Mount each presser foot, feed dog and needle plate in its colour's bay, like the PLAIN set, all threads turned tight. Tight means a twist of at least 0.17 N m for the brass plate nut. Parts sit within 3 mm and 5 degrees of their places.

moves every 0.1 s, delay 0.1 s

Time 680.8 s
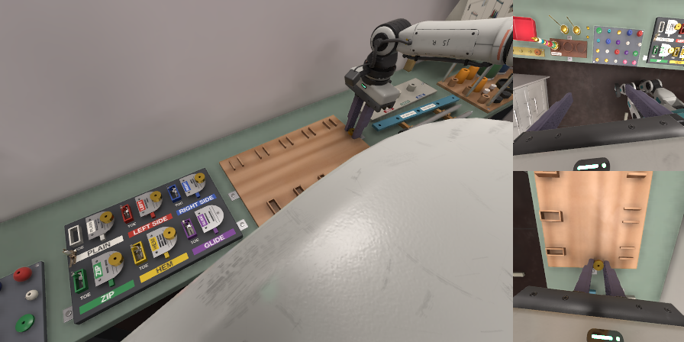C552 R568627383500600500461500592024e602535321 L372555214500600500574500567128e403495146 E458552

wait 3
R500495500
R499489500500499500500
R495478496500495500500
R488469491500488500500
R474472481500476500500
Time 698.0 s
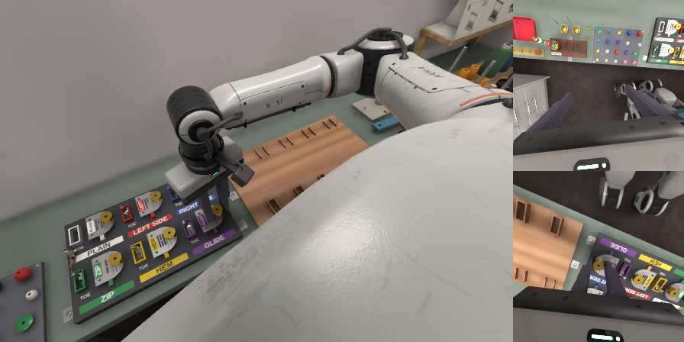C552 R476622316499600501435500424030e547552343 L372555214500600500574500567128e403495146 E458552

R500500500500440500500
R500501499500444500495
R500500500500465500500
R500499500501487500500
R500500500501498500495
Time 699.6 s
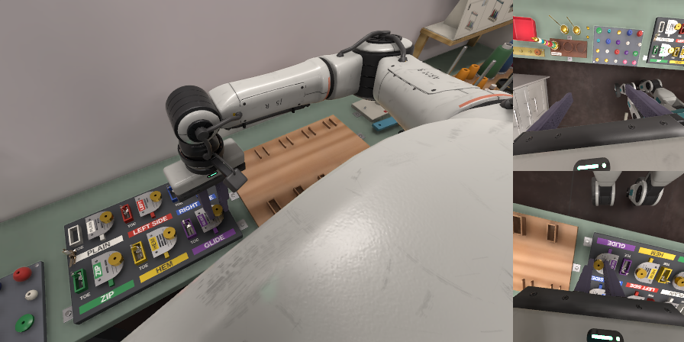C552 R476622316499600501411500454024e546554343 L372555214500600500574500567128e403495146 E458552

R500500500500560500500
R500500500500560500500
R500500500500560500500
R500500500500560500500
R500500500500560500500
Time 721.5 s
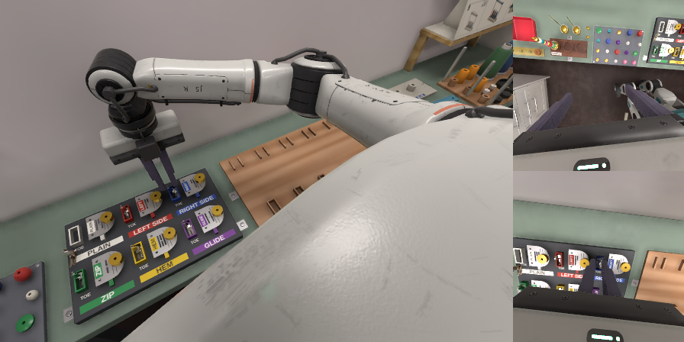C552 R447618331500600500589500546016e521558337 L372555214500600500574500567128e403495146 E458552

R500504500
R500507500
R500509500
R500508500
R500506500
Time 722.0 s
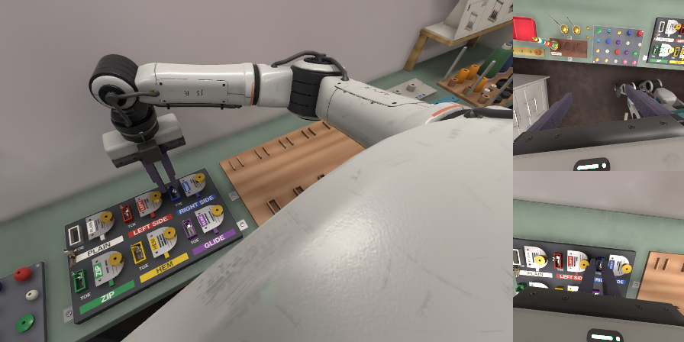C552 R447620331500600500589500546016e521559337 L372555214500600500574500567128e403495146 E458552

hold
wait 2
R500500500500500500497
R500500500500500500496
hold
hold
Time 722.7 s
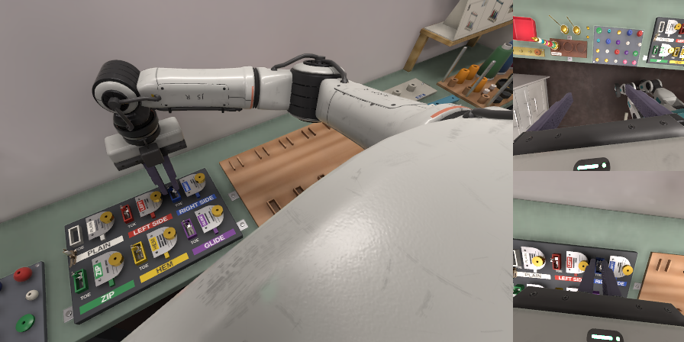C552 R447622331500600500589500546016e521560337 L372555214500600500574500567128e403495146 E458552

R500500500500500500497
hold
hold
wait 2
R500500500500500500496
hold
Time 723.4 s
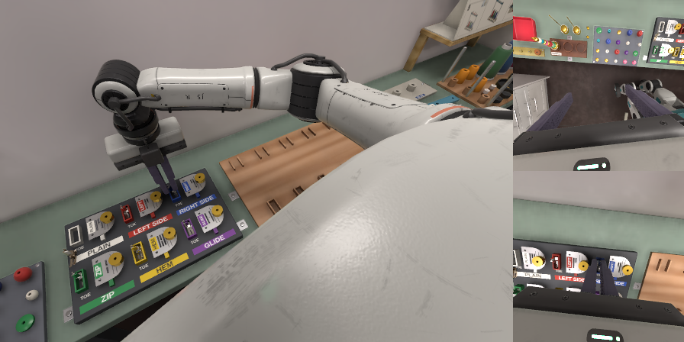C552 R447622331500600500589500546009e521560337 L372555214500600500574500567128e403495146 E458552

hold
R500500500500500500510
R500500500500500500507
hold
hold
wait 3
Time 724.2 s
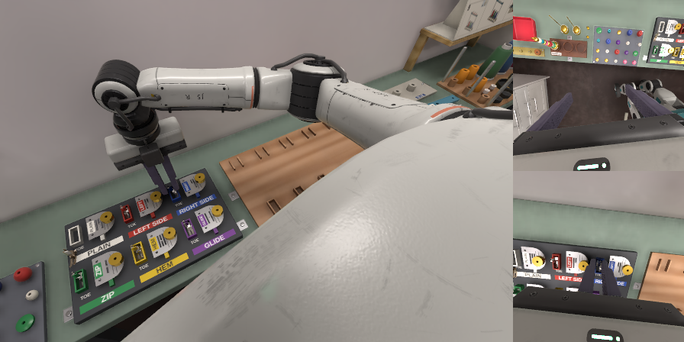C552 R447622331500600500589500546015e521560337 L372555214500600500574500567128e403495146 E458552

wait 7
R501500499
hold
hold
hold
R500500500500500500497
hold
R500500500500500500496
hold
hold
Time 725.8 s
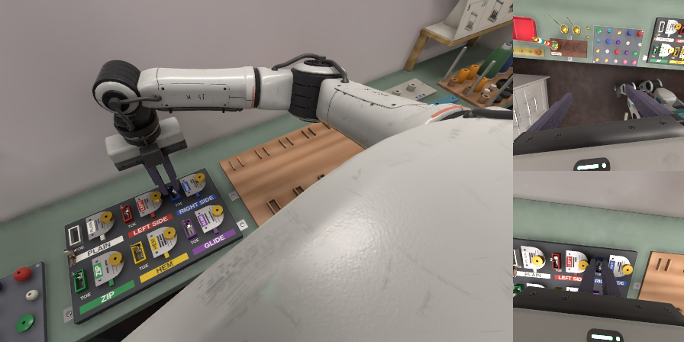C552 R447622331500600500589500546015e522560337 L372555214500600500574500567128e403495146 E458552

R500500500500500500497
hold
hold
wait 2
R499500500500500500496
R499500500500501500500
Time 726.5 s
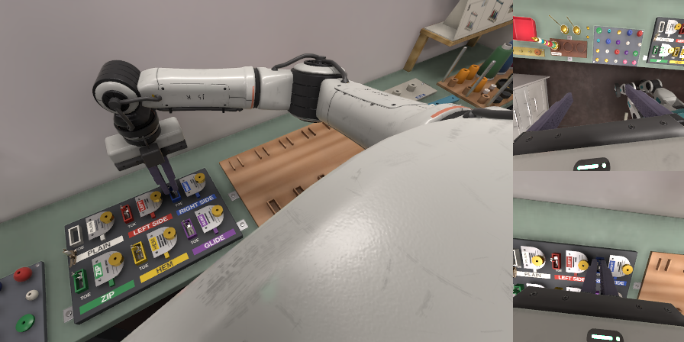C552 R447622331500600500589500546009e522560337 L372555214500600500574500567128e403495146 E458552

hold
R500500500500500500509
hold
hold
hold
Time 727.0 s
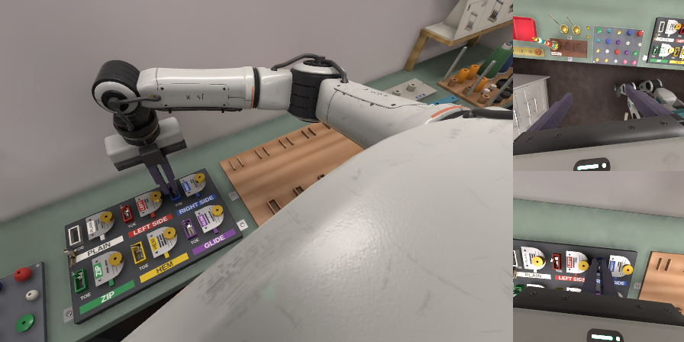C552 R447622331501600500589500546008e521560337 L372555214500600500574500567128e403495146 E458552

R500500500500500500509
R500500500500500500509
R500500500500500500509
hold
R500500500500500500509
R500500500500500500510
R500500500500500500507
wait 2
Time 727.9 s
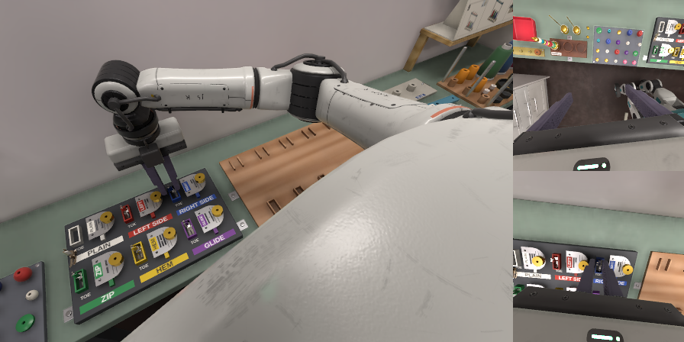C552 R447622331501600500589500546019e521560337 L372555214500600500574500567128e403495146 E458552

hold
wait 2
R500495500
R500489499
R501477498
R502467497500500500540
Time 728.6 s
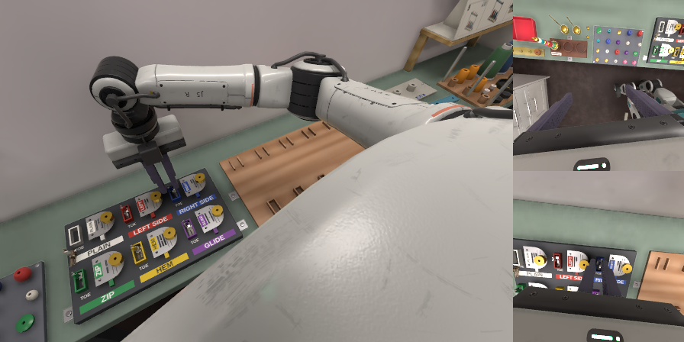C552 R447620331500600500589500546016e521559337 L372555214500600500574500567128e403495146 E458552

R504462492500500500540
R507462486500500500540e502475507
R509464484500500500540e505466509
R510468485500500499540e504467507
R507479488499500499527e503477504
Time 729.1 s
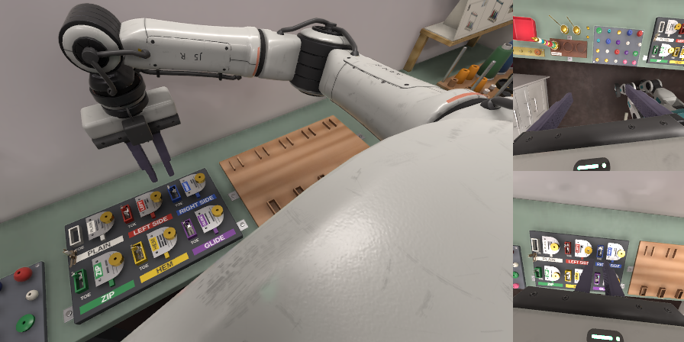C552 R450600325500600500589500546033e522547341 L372555214500600500574500567128e403495146 E458552

R504490494e502486502
R501497497e502494501
R500499499
hold
hold
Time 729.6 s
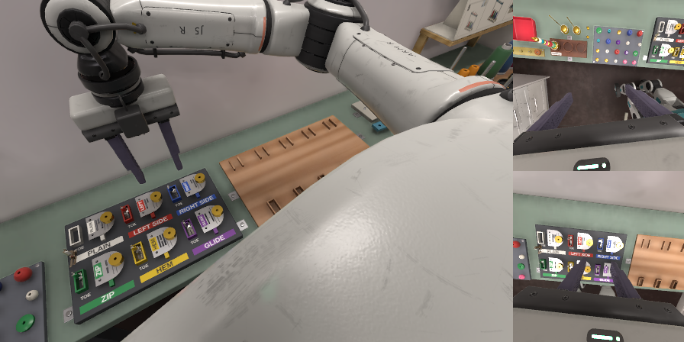C552 R452594322500600500589500546060e523540342 L372555214500600500574500567128e403495146 E458552

hold
hold
hold
hold
hold
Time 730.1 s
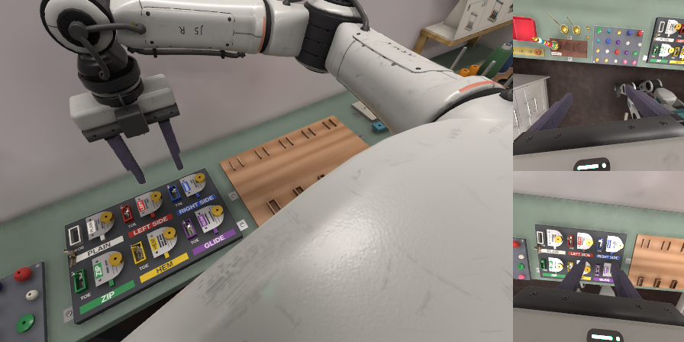C552 R452594322501600500589500546060e523540342 L372555214500600500574500567128e403495146 E458552

hold
hold
hold
hold
hold
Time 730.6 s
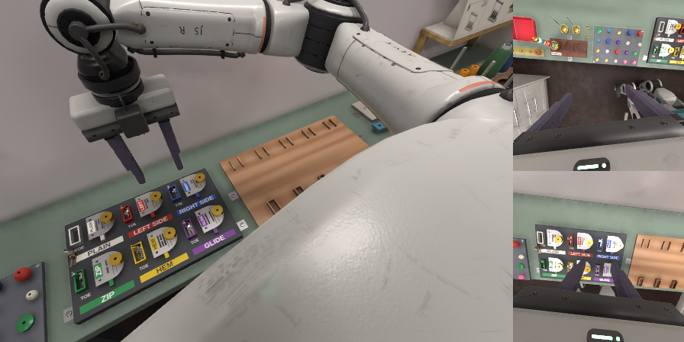C552 R452595322501600500589500546060e523540342 L372555214500600500574500567128e403495146 E458552

done
